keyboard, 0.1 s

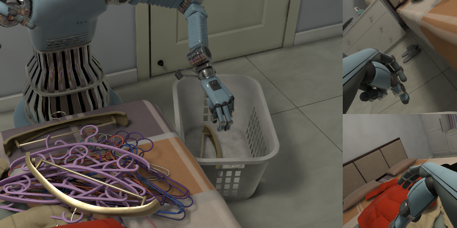R -382 658 1165, 80 45 -40, -43 -3 -90, 108, tips 16 23 126, 25 155 127, 7 155 127, -11 156 122, -28 156 103. L 177 1163 1459, 4 100 -2, -46 4 89, 30, tips 16 -66 127, 25 -112 127, 7 -112 127, -9 -63 71, -21 -61 63. Camera 1606, 1 61 79, 100 -1 0

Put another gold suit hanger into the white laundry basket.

L> a8 r11 s19 k1 e3
